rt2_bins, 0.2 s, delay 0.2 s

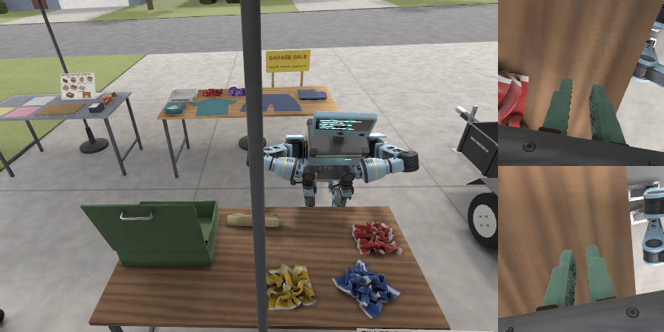R 392 -195 100, -1 0 -100, -100 -1 1, 13. L 401 7 101, 0 1 -100, -100 0 0, 20. Base. Camera 1730 -416 1265, -83 -6 -56, -4 100 -5

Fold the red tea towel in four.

0 128 128 128 128 128 128 224 128 128 128 128 128 128 209 128 147 128
